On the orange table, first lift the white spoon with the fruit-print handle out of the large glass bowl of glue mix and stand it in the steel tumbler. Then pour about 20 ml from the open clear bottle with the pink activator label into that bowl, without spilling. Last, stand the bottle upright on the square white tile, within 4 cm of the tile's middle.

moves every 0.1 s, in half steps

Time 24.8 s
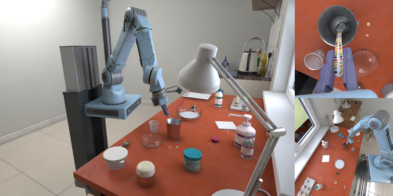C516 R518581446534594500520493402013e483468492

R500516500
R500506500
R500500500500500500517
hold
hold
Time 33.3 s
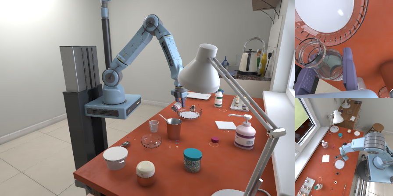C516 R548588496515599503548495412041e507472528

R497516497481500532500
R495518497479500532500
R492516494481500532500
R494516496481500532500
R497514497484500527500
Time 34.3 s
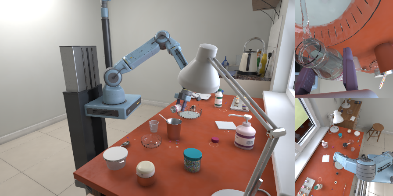C516 R546594495474594479550494414041e523492554

R500502500497500503500
R500502500497500505500
hold
R500500500
R501494502507500489500
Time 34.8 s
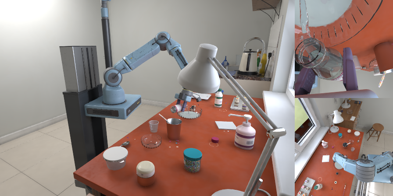C516 R547595495472593478550494414041e524494556

R503486503515500474500
R503480501520500466500
R505480503520500466500
R508482506521500468500
R508482506523500467500
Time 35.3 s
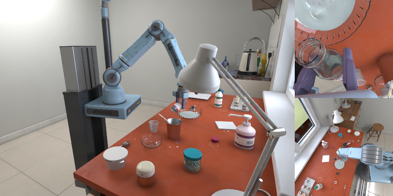C516 R548590496502600495549495413041e514478540

R505482503522500465500
R503480501520500466500
R501484502516500472500
R501488502514500478500
R500492500511500484500
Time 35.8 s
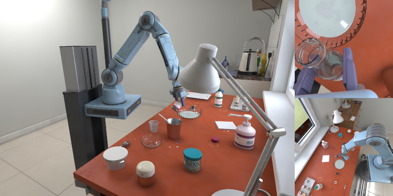C516 R548587496526596509547495412041e501469519

R502494499507500489500
hold
R501498502502500499500
hold
hold
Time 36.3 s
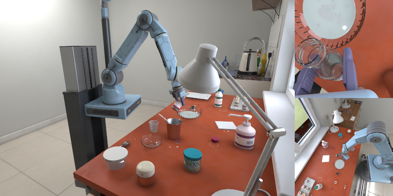C516 R548586496531594513547496412041e499468514

hold
hold
R516492492504502492500
R536482488508502485500
R558470478513502477500
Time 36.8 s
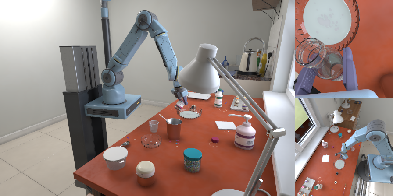C516 R554583494538591516546496411041e498468511

R580458473517502469500
R590458468518504466500e492520437
R594462466520504464500e497530435
R595474464520504464500e510542435
R596490466518504465500
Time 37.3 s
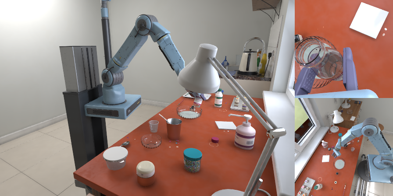C516 R578574486564571528542497409041e497475496

R595508464518504466500
R591524463518502471500
R588538466515502474500
R583546470513504475500
R574550475510504480500
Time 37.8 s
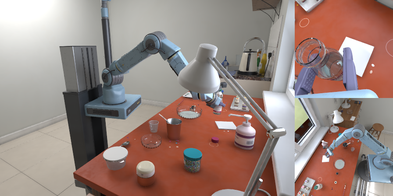C516 R602583477580549534540500408041e507497481

R563550481508502485500
R551546494507500489500
R538542500504500492500
R529538505
R521530506
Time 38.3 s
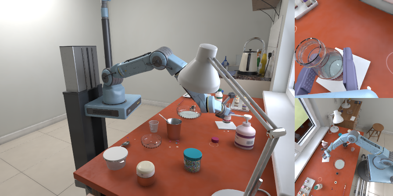C516 R613594476583542536540500408041e515516477

R510518505
hold
hold
R500500500
hold
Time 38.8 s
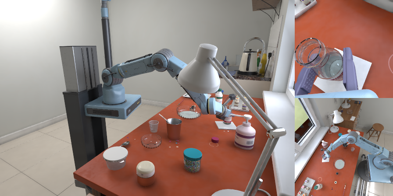C516 R614596476583542536540500408041e516519478

R500504500
R500508500
R500510500
R500510500
R500510500
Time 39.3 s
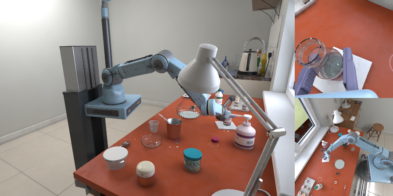C516 R614598476583542536540500408041e517520478

R500512500
R500500500
hold
hold
hold
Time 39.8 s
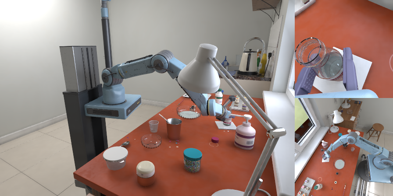C516 R614598476583542536540500408041e517520478

hold
hold
R500500500500500500514
hold
hold
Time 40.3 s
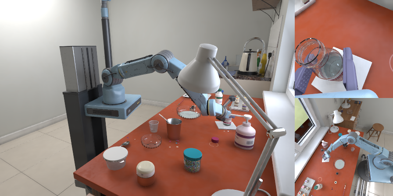C516 R614598476583542536540500408054e517520478

hold
R500500500500500500510
R501500496
R497498491500500500510
R482490485
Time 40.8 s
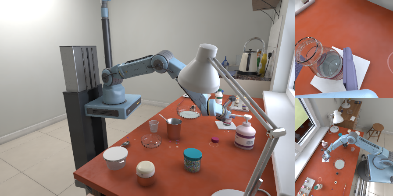C516 R614597475583542536540500408072e517521477

R463480479
R446468472
R439456468
R437444468
R442446471
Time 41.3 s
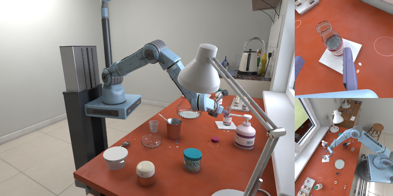C516 R598586467584542536539500408072e507508472

R457458479
R474474485
R488488496
R497498499
hold
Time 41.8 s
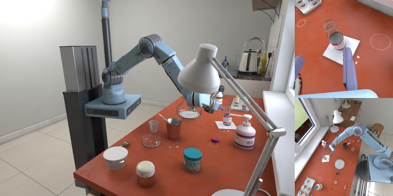C516 R593581464583542536540500408072e501501472

hold
hold
hold
hold
hold
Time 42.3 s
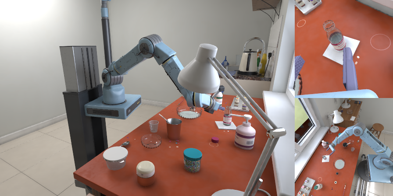C516 R593581464583542536540500408072e501501472

hold
hold
hold
hold
hold
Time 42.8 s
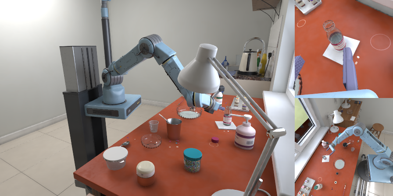C516 R593581464583542536540500408072e501502472

hold
hold
hold
hold
hold
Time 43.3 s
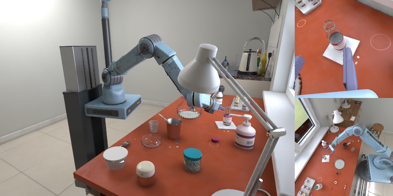C516 R593581464583542536540500408072e501502472

done
